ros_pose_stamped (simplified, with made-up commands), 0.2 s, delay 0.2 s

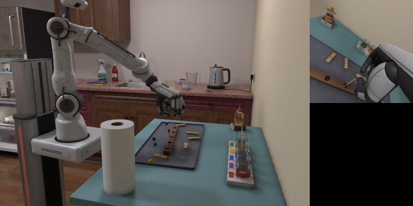R 523 201 132, 9 1 -100, 99 11 9, 5, tips 24 48 154, 25 87 157, 9 62 105, -14 57 94, -30 55 84. Base. Camera 938 -971 486, -39 89 -22, 92 40 0
pose: {position: {x: 0.5226, y: 0.2006, z: 0.1317}, orientation: {x: 0.666, y: 0.745, z: 0.033, w: 0.033}}
gripper: {position: 0.0053}
thumb: {thumb_x: 0.0239, thumb_y: 0.0475, thumb_z: 0.1540}
index: {index_x: 0.0253, index_y: 0.0865, index_z: 0.1569}
middle: {middle_x: 0.0089, middle_y: 0.0618, middle_z: 0.1054}
ring: {ring_x: -0.0140, ring_y: 0.0572, ring_z: 0.0937}
little: {little_x: -0.0300, little_y: 0.0551, little_z: 0.0844}
base: {forward: 0.0000, left: 0.0000, turn_left: 0.000}

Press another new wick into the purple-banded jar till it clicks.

pose: {position: {x: 0.5215, y: 0.2041, z: 0.0994}, orientation: {x: 0.666, y: 0.745, z: 0.033, w: 0.033}}
gripper: {position: 0.0056}
thumb: {thumb_x: 0.0240, thumb_y: 0.0476, thumb_z: 0.1540}
index: {index_x: 0.0247, index_y: 0.0855, index_z: 0.1567}
middle: {middle_x: 0.0088, middle_y: 0.0622, middle_z: 0.1052}
ring: {ring_x: -0.0141, ring_y: 0.0571, ring_z: 0.0935}
little: {little_x: -0.0296, little_y: 0.0552, little_z: 0.0845}
base: {forward: -0.0001, left: 0.0001, turn_left: 0.000}
